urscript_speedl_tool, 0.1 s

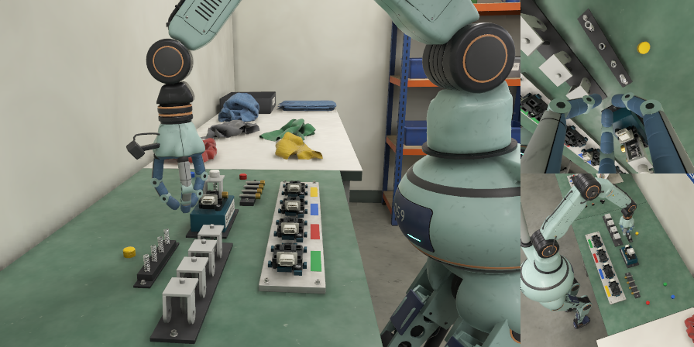R -146 269 773, 3 100 -2, -34 3 94, 18, tips 0 -18 145, 14 8 145, -14 8 145. Base. Camera 364, 0 27 96, 100 2 0

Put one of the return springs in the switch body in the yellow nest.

speedl(in_tool([0.131, -0.036, 0.078, -0.05, 0.04, -0.16]), a=5)
rq_move(230)
set_thumb([0.000, 0.036, -0.012])
set_index([-0.044, -0.030, -0.018])
set_middle([0.046, -0.023, -0.018])
set_base([0.000, 0.000, 0.00])
